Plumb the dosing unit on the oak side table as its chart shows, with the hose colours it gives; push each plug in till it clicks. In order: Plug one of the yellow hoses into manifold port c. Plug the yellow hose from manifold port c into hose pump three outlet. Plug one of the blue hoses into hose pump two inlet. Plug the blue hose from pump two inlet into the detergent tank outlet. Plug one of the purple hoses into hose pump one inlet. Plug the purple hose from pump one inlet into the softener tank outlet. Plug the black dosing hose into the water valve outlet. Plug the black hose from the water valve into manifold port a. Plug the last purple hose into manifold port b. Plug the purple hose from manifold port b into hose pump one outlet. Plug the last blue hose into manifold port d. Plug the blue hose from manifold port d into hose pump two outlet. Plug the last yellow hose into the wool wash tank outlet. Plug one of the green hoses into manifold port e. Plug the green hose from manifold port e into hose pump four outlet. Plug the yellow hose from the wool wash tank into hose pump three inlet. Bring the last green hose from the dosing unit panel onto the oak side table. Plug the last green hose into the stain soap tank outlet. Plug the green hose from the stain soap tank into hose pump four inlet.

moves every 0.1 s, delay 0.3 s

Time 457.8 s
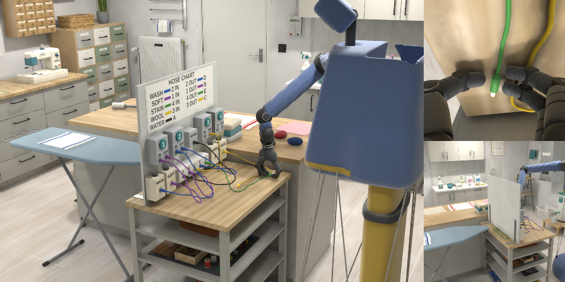C518 R573775933508599511427499568027t500475659i515525659m485524660e647620946

Rt500503500i500496501m500495500
Rm500495500
Rt500502500i500497502m500495500
Rt500503500i500497502m500495500
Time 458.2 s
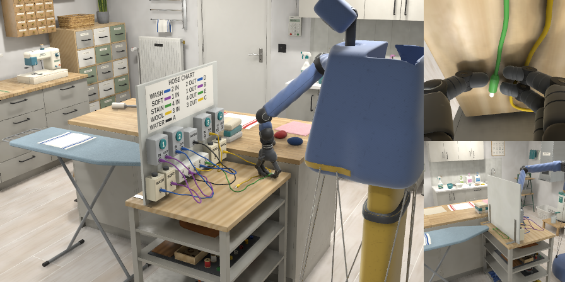C518 R573775934508599511427498569018t500480659i515521659m485519660e647620946

Rt500503500i500497502m500495500
Rt500499500i500497502m500498500
Ri500496501m500500499
hold
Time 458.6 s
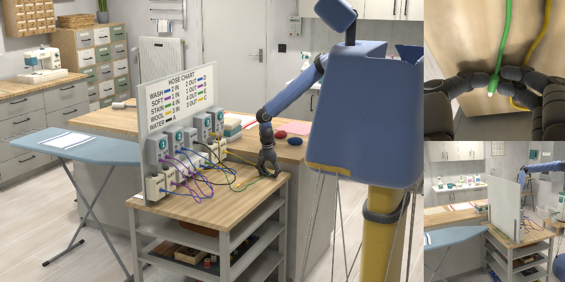C518 R573775934508599511427498569012t500482659i515519659m485514661e647620946

Ri500496501
hold
Ri500497501
Ri500497501
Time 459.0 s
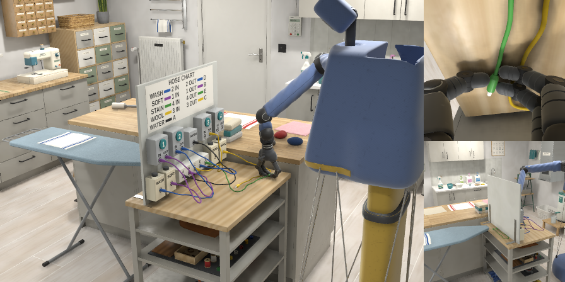C518 R573775934508599511427498569011t500481658i515515659m485514660e647620946

Ri500496501
hold
hold
Ri500496501
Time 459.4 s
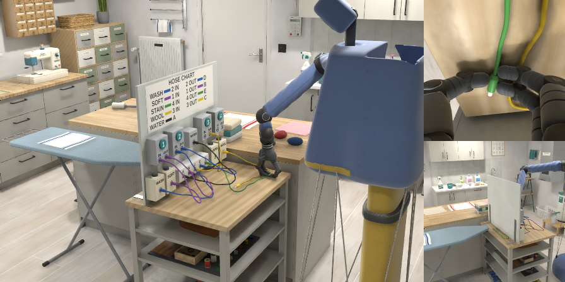C518 R573775934508599511427498569010t500481658i515514659m485514660e647620946

hold
Ri500496501
Ri500496501
hold
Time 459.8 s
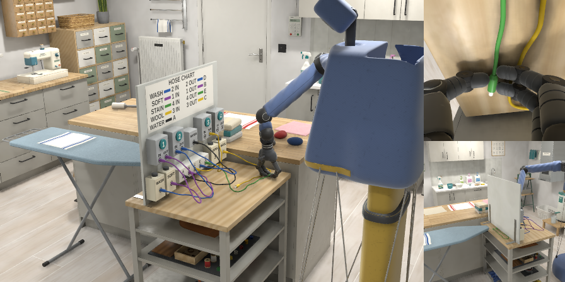C518 R573775934508599511427498569010t500481659i515512659m485514660e647620946

Rt500504499i500499500m500498499
Rt500509496i500496498m500494497
Rt500513493i500492496m500490495
Rt500513493i500490496m500489495
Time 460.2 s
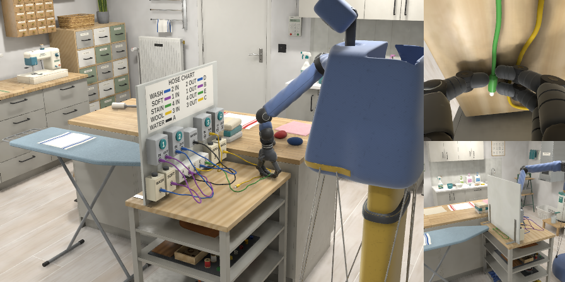C518 R573775934508599511427498569009t500480659i515510659m485514660e647620946

Ri500490496
Rt500511494
Rt500511494i500490496m500489495
hold
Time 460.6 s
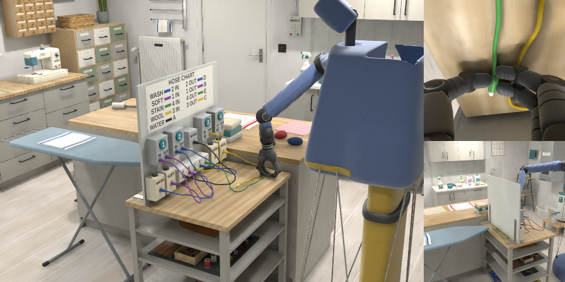C518 R573775934508599511427498569004t500485657i515510659m485513660e647620946

hold
hold
R502501498500500499500
hold
hold
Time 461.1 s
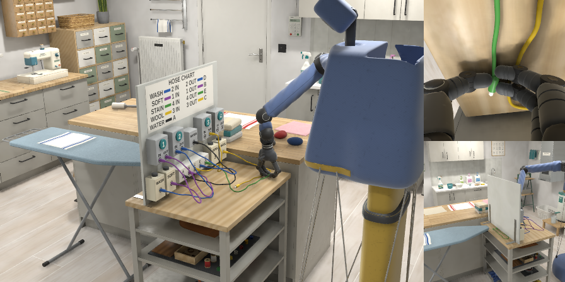C518 R573775934508599511427498569004t500485658i515510659m485513660e647620946

hold
hold
hold
hold
